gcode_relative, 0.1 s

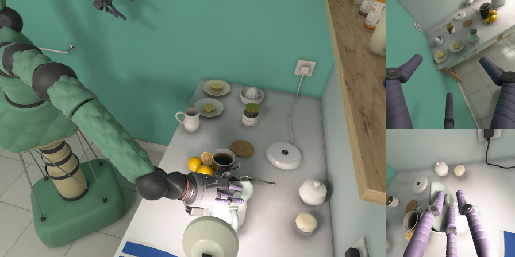R 473 -888 235, 84 -25 -48, -23 -97 9, 26. L 501 32 417, 52 -70 -50, -79 -61 2, 102. Camera 169 -1190 869, 35 64 -69, 88 -48 1

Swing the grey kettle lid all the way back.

T1 G91 G1 X0.0 Y0.0 Z0.0 A0.4 B0.1 C-0.1 S25.6
